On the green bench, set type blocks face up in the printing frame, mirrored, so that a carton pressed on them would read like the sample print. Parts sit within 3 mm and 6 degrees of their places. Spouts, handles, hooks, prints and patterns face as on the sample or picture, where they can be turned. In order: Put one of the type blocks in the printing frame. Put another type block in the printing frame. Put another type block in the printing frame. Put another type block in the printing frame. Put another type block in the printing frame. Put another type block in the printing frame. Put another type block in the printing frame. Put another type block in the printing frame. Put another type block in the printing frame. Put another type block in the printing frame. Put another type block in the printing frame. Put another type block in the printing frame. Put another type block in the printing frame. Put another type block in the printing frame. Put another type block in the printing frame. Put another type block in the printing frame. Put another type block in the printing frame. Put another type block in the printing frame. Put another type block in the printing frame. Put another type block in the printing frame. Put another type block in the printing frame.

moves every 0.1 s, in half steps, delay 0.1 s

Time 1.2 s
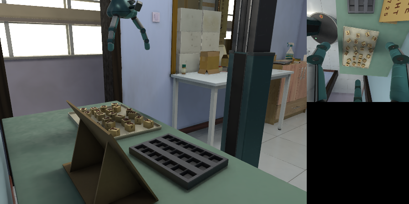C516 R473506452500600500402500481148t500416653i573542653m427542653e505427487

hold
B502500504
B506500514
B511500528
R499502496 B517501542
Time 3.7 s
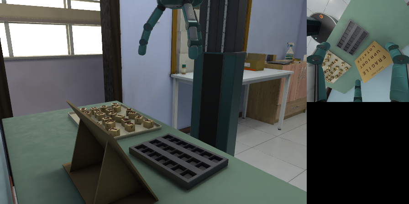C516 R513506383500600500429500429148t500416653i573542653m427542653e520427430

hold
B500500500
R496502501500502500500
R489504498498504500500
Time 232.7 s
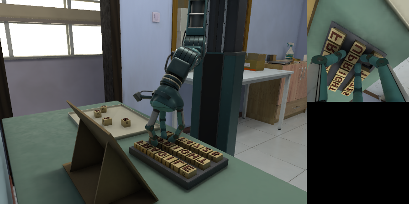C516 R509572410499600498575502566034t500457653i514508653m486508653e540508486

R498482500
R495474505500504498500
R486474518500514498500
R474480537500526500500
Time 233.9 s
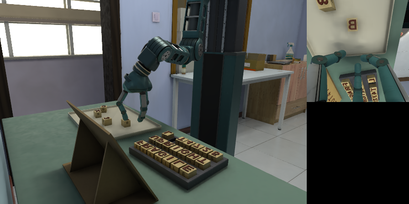C516 R484566442500600498599499489034t500457653i514508653m486508653e538511496

R428500595502568500500
R428500593502568500500
R428500593502570501500
R430502595504570501500
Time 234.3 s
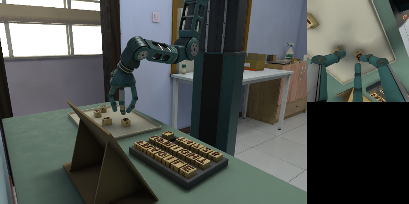C516 R469566462500600498582499443034t500457653i514508653m486508653e533510497

R428502595502568500500
R428506595502568500500
R430512593502568500500
R434516588502564500500
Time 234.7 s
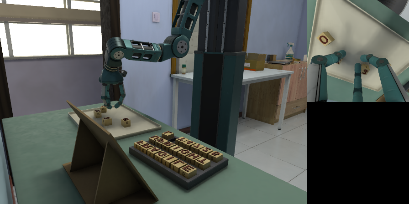C516 R455567482500600499546499411034t500457653i514508653m486508653e523508497

R444514575502554500500
R454510558502542501500
R472504538502528501500
R486502520502514500500
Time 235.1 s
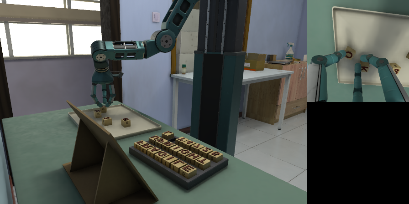C516 R444570496500600500511500401034t500457653i514508653m486508653e509502498

hold
R500500500500502500500
hold
hold
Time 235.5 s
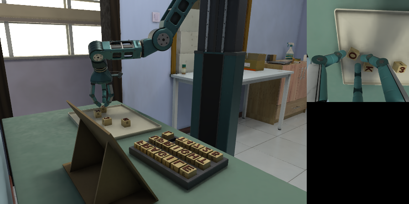C516 R443570497500600500507500400034t500457653i514508653m486508653e506501498

hold
R500504500
R500510500
R500518498500502502500
R500522498
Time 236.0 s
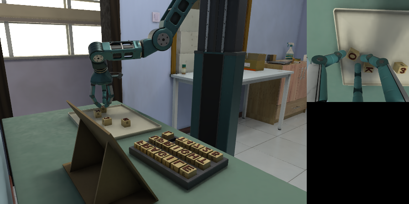C516 R443571497500600500507500400034t500457653i514508653m486508653e506501498

R500518500
R500512500
hold
hold
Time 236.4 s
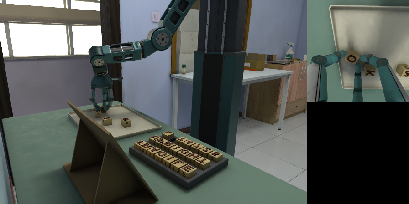C516 R443575497500600500506500400034t500457653i514508653m486508653e505500498

hold
Rt500508500i495497500m505497500
hold
hold
Rt500505499i496498499m503498499
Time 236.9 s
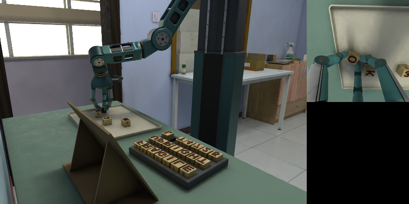C516 R443575497500600500506500400026t500462653i511506653m489506653e505500498

Rt500507498i495497498m505497498
Rt500510497i494496497m506496497
Rt500512496i493496496m507496496
Rt500513496i492495496m508496496
Rt500515495i492495495m508495495
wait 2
R500496500
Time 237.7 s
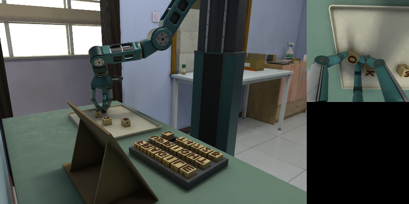C516 R443575497500600500506500400022t500464652i509505653m491505652e505500498

R500490500
R500476500
R502464500500498500500
R507454494500494500500
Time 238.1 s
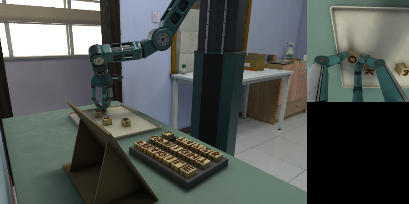C516 R443572497500600500506500400021t500463652i509505652m491505652e506501498

R515454486500488500500
R531464466500474498500
R551476447500458498500
R569488428502442500500
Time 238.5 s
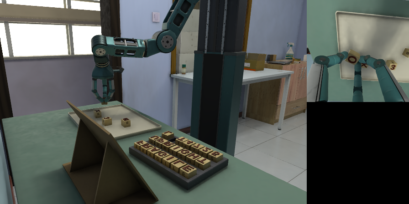C516 R446564494500600500516500401021t500463652i509505652m491505652e511503498

R581496417500434500500
R588500411500428498500
R589502409500426498500
R587502409500426500500
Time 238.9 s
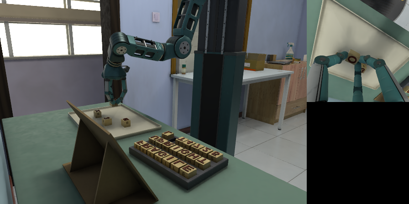C516 R462562478500600501557500418021t500463652i509505652m491505652e527509498

R585502410498428499500
R587500409498426499500
R589500409498426499500
R589500409498426499500
